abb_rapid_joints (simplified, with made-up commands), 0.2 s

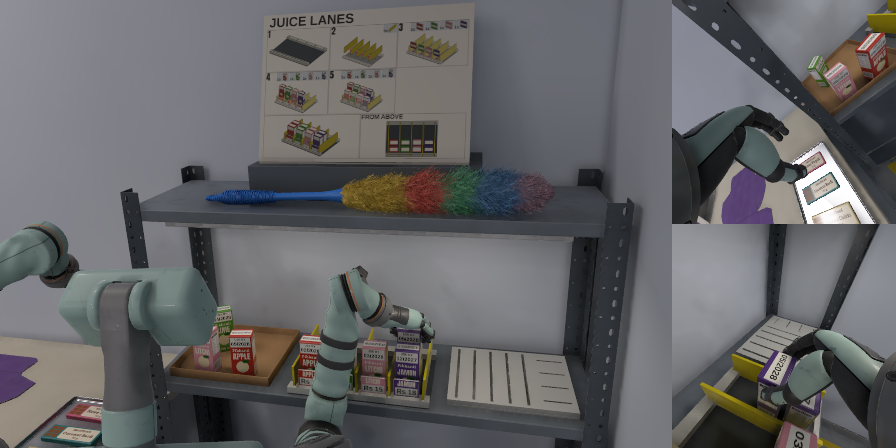R joints 74 8 29 117 1 -153 117, 538 -409 101, 57 -16 -81, -26 -97 0, 42, tips 13 11 105, 17 65 105, 3 66 105. L joints 121 85 -60 116 130 -110 90, 492 208 187, 0 0 -100, -99 13 0, 48, tips 12 -9 104, 17 -70 105, 4 -70 105. Torso joints 124. Base. Camera -478 -273 648, 96 1 -29, -1 -100 -4
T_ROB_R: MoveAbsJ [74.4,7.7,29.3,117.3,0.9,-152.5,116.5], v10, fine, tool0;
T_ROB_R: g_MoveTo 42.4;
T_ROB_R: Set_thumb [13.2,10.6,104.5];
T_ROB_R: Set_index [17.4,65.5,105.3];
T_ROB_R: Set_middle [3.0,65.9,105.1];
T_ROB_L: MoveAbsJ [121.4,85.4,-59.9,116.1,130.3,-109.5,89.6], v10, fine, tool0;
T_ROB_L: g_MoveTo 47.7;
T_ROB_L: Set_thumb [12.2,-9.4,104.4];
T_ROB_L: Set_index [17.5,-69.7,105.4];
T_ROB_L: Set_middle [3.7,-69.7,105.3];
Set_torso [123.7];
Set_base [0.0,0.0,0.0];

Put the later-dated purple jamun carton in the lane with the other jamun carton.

T_ROB_R: MoveAbsJ [72.3,6.8,29.2,118.9,0.6,-151.8,116.4], v80, fine, tool0;
T_ROB_R: g_MoveTo 27.4;
T_ROB_R: Set_thumb [15.5,34.5,99.5];
T_ROB_R: Set_index [17.3,51.7,102.9];
T_ROB_R: Set_middle [3.7,57.3,103.2];
T_ROB_L: g_MoveTo 47.8;
T_ROB_L: Set_thumb [12.3,-9.2,104.4];
T_ROB_L: Set_index [17.4,-69.8,105.4];
Set_base [0.1,0.0,0.0];
